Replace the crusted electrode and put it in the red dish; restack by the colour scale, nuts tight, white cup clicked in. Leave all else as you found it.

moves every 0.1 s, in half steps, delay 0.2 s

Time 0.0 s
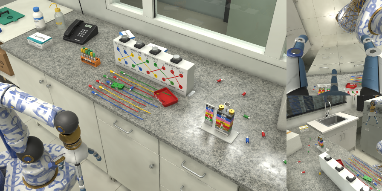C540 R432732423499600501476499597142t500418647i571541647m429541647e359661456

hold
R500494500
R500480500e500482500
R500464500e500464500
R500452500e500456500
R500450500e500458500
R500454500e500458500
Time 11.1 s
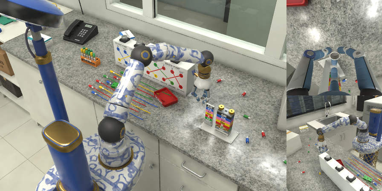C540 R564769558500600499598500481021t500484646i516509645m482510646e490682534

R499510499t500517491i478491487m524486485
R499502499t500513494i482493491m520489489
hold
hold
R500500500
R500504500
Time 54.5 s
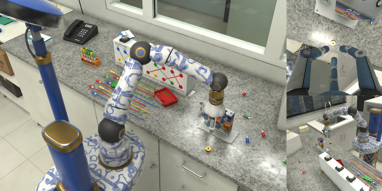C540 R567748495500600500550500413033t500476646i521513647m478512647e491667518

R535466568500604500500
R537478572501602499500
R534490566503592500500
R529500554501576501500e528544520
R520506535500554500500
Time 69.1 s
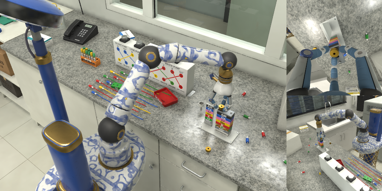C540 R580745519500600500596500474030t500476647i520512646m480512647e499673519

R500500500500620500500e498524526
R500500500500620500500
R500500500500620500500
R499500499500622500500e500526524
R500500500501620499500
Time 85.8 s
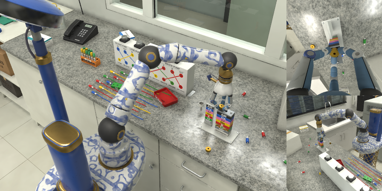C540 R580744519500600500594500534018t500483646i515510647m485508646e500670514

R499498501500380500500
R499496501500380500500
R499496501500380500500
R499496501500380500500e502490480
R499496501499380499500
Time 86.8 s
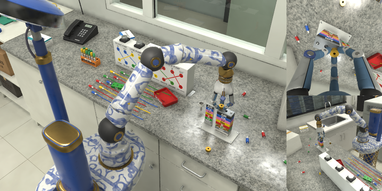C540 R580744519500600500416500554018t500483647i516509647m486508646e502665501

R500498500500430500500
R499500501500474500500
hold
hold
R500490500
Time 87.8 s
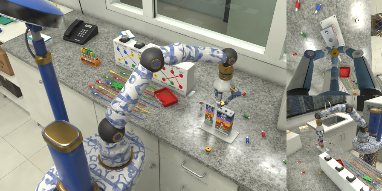C540 R579738519500600500400500504019t500483646i516510647m486509646e501662498

R443528453500512500500
R432552443499514501500
R431570442499516501500m515491491
R434580445500518500500
R438590449500518500500
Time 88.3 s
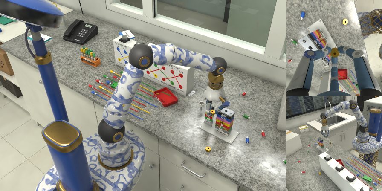C540 R564747506500600500401500516018t500483646i516510647m486509646e490654491

R446596456499518501500
R457598464499516501500
R469594474500514500500e528516517
R481576485500512500500
R491554495500508500500
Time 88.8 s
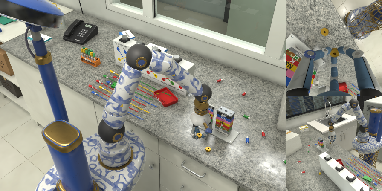C540 R551773495500600500405500532018t500483646i516510647m486508646e491655491

R497534497500504500500i482489490m516493491
R499522499
hold
R501502501
hold
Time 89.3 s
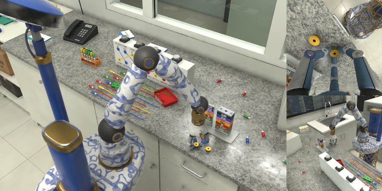C540 R549782494500600500406500535018t500483646i516510647m486508646e496658493

hold
R500498500t500510495i487492493m512494494
R500496500t500503499i495497498m504498498
R500496500t500499500i501500500m499500500
R500494500t500499500i501501500m499501500
R500488500t500498500i501501500m499501500
R500478500500502500500t500498500i501501500m499501500
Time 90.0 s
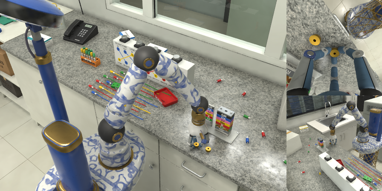C540 R550782494500600500406500535022t500482647i517511647m484509647e496657493

R504460501500504500500t500495500i504502500m496503500
R510442504500506500500t500490500i509504500m491505500
R525422512500512500500t500485500i513507499m486508500
R541406521500516500500t500485500i512507499m486508500
R557402530499516501500
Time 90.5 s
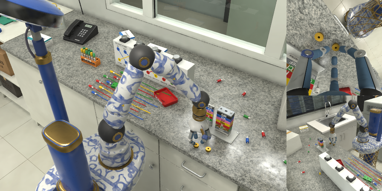C540 R551771495500600500408500539037t500473647i523514647m478513647e490654491

R569406534499518501500
R578412539500518500500m498501500
R584422542500518500500i501500500
R585436543500516500500
R583452543503516500500
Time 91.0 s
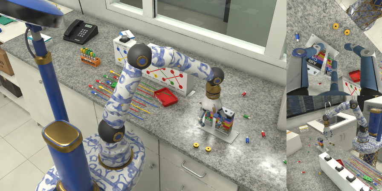C540 R568746504500600500415500553062t500461647i533520646m466520647e494657494

R568480535503512500500
R552506526500510500500
R533536514500508500500
R517556508501506499500
R506562503
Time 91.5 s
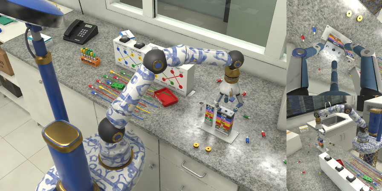C540 R586740513499600499422500563062t500461647i534519646m466520647e508668499

R501558501
R500546500
R500530500
R500514500
R500506500
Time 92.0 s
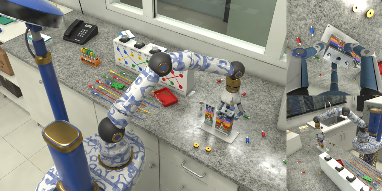C540 R587754513500600500423500564062t500461647i534519646m466520647e510670501

hold
hold
Rt500504500i498499500m502498500
Rt500506500i496498500m504497500
Rt500506500m504497500
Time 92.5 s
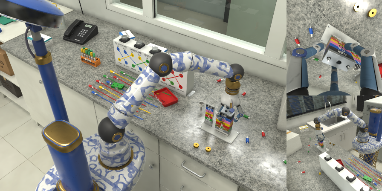C540 R587755513500600500423500564061t500462647i533519646m467519647e510670501

Rt500506500i496498500m504498500
Rt500506500i496498500m504498500
Rt500506500i496498500m504498500
Rt500501499i496498500m504498500
Rt500500499i496498500m504498500
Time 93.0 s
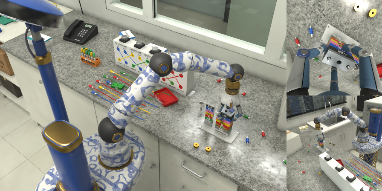C540 R587755513500600500423500564045t500471647i527516646m473516647e510670501

Ri496498500m504498500
Ri501500500m504498500
Rt500504499i496498498m504498498
Rt500510497i488493495m512493495
Rt500516494i480489491m518490491
Rt500516494i479489491m520489491
R500496500i480489491
R500492500m519490491
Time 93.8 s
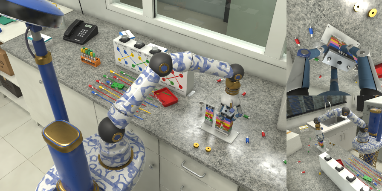C540 R587755513500600500423500564038t500472646i524513646m477512646e510671501

R501486499i481490491
R501478499
R501472499
R499472499
R499476499
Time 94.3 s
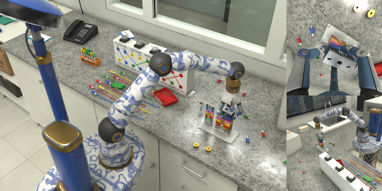C540 R588751513500600500423500564037t500473646i524513646m477512646e510670500

R500486500
hold
hold
R500494500
R500486500
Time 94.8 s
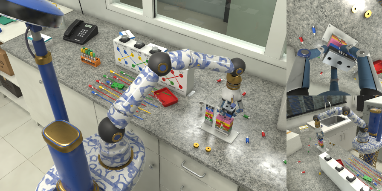C540 R588748513500600500423500564037t500473646i524513646m477512646e509669500

R499472499
R499462499e494496503
R500458497
R503460494
R506468484
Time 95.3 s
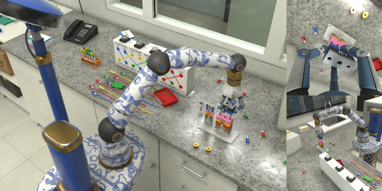C540 R588741513500600500423500564037t500473646i524513646m477512646e508668500

R510476474
R515488463m520491490
R521498451
R524514441
R526528437
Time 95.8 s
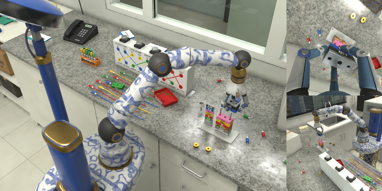C540 R591736505500600500423500564037t500473646i524513646m477513646e510669496

R527546435
R526558439
R523570445
R519578452
R514584461
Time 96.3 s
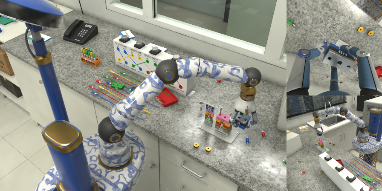C540 R598749489500600500423500564037t500473646i524513646m478513646e518674490

R511586470
R509582478e523530502
R505574486
R501562493
R501552496
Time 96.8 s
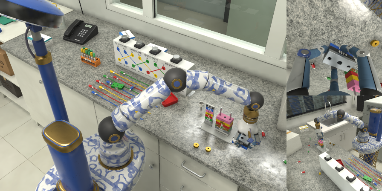C540 R601772481500600500423500564037t500473646i524513646m478513646e525682489

R501536499
R500526500
R499516501i480491491
R500510500
R500504500
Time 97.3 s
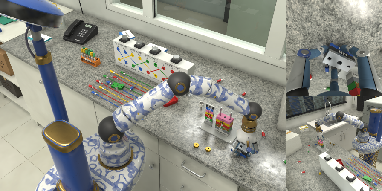C540 R601781481500600500423500564037t500473646i524513646m478513646e527686489

hold
hold
Rt500511496i485493494m515493493
Rt500504499i495497498m505497498
R500496500t500499500i501500500m499500500
R500494500t500499500i501500500m499500500
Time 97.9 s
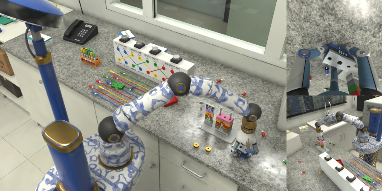C540 R601782481500600500423500564038t500473646i524514646m477513646e527686489

R500488500t500498500i501501500m499501500
R500480500t500498500i501501500m499501500
R500462500t500494500i505503500m494504500
R499444501t500491500i507505500m492505500
R495420506i506504500
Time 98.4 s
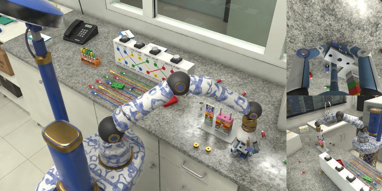C540 R601777481500600500423500564046t500469646i527515646m474515646e526684488

R492402514m496503500
R486394533i502501500e468464514
R480400552m499501500e464466524
R472410572
R465424582
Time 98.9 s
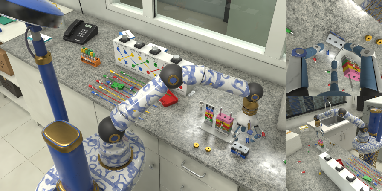C540 R598753487501600500423500564061t500462646i533519646m467519646e518674491

R461446589
R463466588
R469490572
R477512552
R489534530
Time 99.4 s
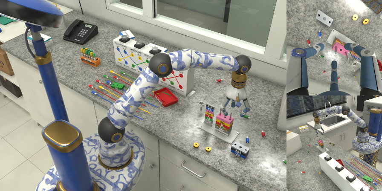C540 R589740509500600500423500564061t500462646i534519646m466519646e509668498

R496554513
R499576504
R499588501
R500580500
R501562499e512518514
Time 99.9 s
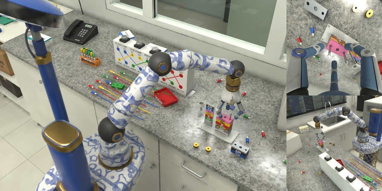C540 R587756513500600500423500564061t500462646i534520646m466519646e510671501

R500542500
R500528500
R500514500
R500504500
hold
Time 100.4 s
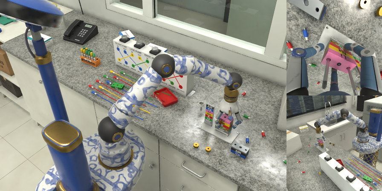C540 R587767513500600500423500564061t500462646i534520646m466519646e513674503

hold
Rt500502500i498499500m502499500
Rt500504500i496498500m504498500
hold
Rt500504500i496498500m504498500
Rt500504500i496498500m504498500
Rt500504500i496498500m504498500
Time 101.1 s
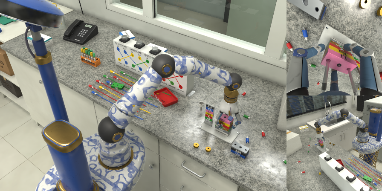C540 R587767513500600500423500564054t500465646i530518646m470518646e513674503

Rt500504500i497498500m504497500
Rt500504500i497498500m504497500
Rt500499500i497498500m504498500
Ri496498500m504498500
Rt500503499i497498499m503498499
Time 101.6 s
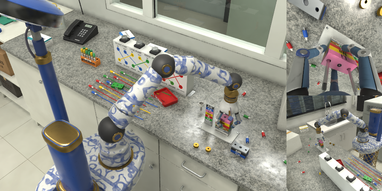C540 R587767513500600500423500564043t500470646i526515646m475514647e513674503

Rt500511497i489494495m511494495
Rt500516495i482490492m518490491
Rt500516494i480489490m520489490
R500498500
R501494499i481489491
R501486499
R501476499
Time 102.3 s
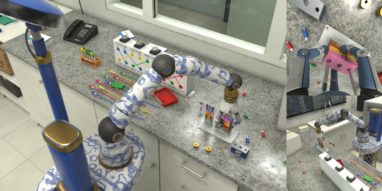C540 R588767513500600500423500564038t500472646i524514646m477512646e513674503

R500470497
R499472499
R500478500
R500486500
Ri480491492m520490491
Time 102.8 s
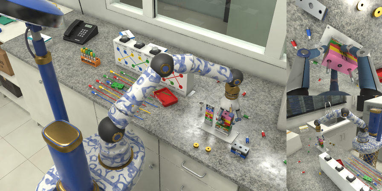C540 R588761513500600500423500564038t500472646i524513646m477512646e511672502

hold
hold
R500494500
R500484500
R500470500
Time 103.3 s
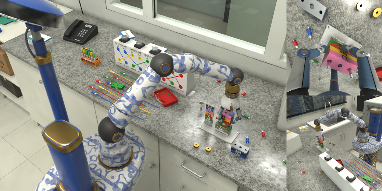C540 R588760513500600500423500564038t500473645i524514646m477513646e511672502

R500460500
R500450500
R497444500
R497442500
R500446500i480490490m520491490
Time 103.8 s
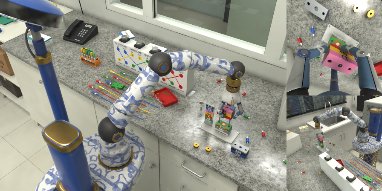C540 R588749513500600500423500564038t500473645i524514646m477513646e509669500

R497454500
R492462500
R480470504
R468478506
R451486509
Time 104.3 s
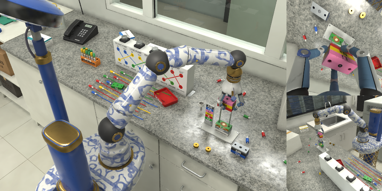C540 R586737513500600500423500564037t500473645i524514646m477513646e506666499

R437498510
R426514513e439466498
R419528515
R419542515i480491491m521492491
R424554512
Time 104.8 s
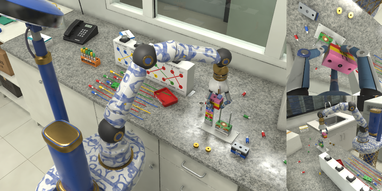C540 R568739516501600500423500564037t500473645i524514646m477513646e491657497

R433566511
R441572511
R451580509
R459584509
R471584506
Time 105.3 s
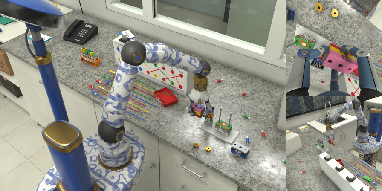C540 R551758519500600500423500564037t500473645i524514646m478513646e484654497

R480578504i479491490m521491490
R489566500
R494552500
R497540500
R500528500
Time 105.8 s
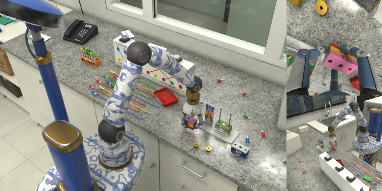C540 R546777520500600500423500564037t500473645i524514646m477513646e490658502

R500518500
R500512500
hold
hold
Ri479492490
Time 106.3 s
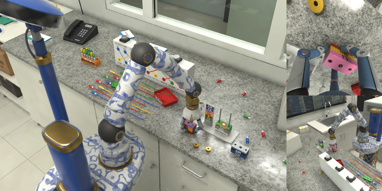C540 R546782520500600500423500564037t500473645i524514646m478513646e493660504

hold
R500500500t500510496i483494493m517494493
Rt500503499i494498498m506498498
R500498500t500499500i501500500m499500500
R500496500t500499500i501500500m499500500
R500494500t500498500i501501500m499501500
R500488500t500498500i501501500m499501500e492496503
